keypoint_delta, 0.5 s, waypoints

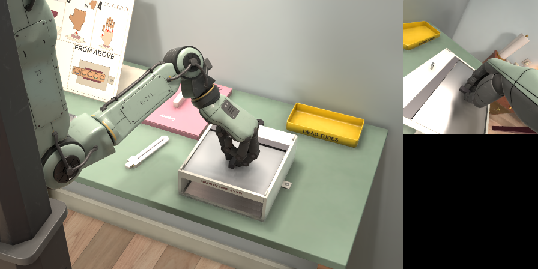R 91 924 1039, 0 100 0, 92 0 -40, 8, tips 19 42 148, 31 69 151, 8 69 150, -13 49 74. Base. Camera 1017, 1 64 77, 100 -1 0

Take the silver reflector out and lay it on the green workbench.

R503467499508499496494499503t501515495i498489496m500493497r500501495 B500500500
